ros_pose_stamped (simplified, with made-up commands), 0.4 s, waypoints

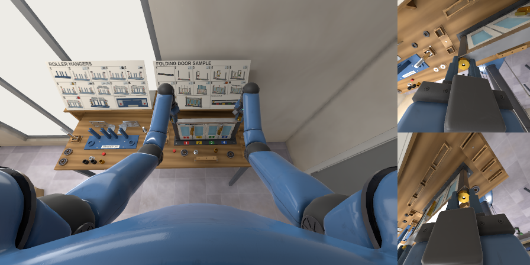R 639 -253 254, 0 -1 -100, -57 -82 1, 27. L 632 156 256, 0 0 -100, -58 -81 0, 26. Base. Head 0 58. Camera 99 0 956, 53 0 -85, 0 -100 0
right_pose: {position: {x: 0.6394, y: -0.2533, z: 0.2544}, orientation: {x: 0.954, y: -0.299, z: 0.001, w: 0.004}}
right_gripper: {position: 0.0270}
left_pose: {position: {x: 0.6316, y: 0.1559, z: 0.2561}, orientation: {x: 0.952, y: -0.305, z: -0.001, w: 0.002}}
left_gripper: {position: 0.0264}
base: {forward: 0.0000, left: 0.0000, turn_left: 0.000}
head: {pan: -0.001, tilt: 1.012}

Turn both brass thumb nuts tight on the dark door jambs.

right_pose: {position: {x: 0.6396, y: -0.2535, z: 0.2540}, orientation: {x: 0.752, y: -0.659, z: 0.004, w: 0.001}}
right_gripper: {position: 0.0000}
left_pose: {position: {x: 0.6310, y: 0.1557, z: 0.2567}, orientation: {x: 0.748, y: -0.664, z: -0.002, w: 0.001}}
left_gripper: {position: 0.0004}
base: {forward: 0.0001, left: 0.0002, turn_left: 0.000}
